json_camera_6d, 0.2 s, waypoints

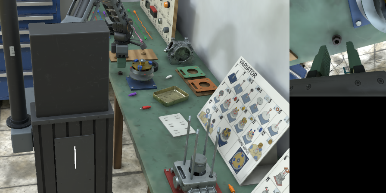R -109 -156 2025, -6 87 49, 8 50 -86, 35. Base. Camera 946, 6 -86 -50
{"arm": {"position": [-0.109, -0.156, 2.025], "rotation": [0.995, 0.011, 0.103, 0.084, 0.495, -0.865], "gripper": 0.035}, "base": [0.000, 0.000, 0.000]}

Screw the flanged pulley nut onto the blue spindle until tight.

{"arm": {"position": [-0.112, -0.151, 2.029], "rotation": [0.995, 0.010, 0.095, 0.078, 0.499, -0.863], "gripper": 0.035}, "base": [0.000, 0.000, 0.000]}
